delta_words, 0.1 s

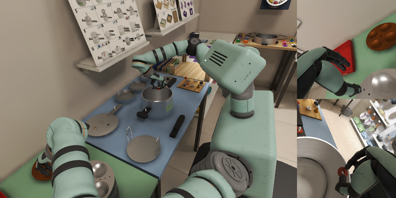R 33 511 847, 1 100 0, 100 -1 1, 8, tips 15 24 90, 15 53 92, 5 38 54. L -309 469 316, 0 100 0, 100 0 -7, 44, tips 12 -11 105, 17 -67 105, 3 -68 105. Base. Camera 685, -3 56 83, 100 5 0

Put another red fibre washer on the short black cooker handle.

R left 24 down 1 near 28 cw 2 close 8t500503498i501496498m500500500 L right 0 close 1t500500500i500501500m500500500
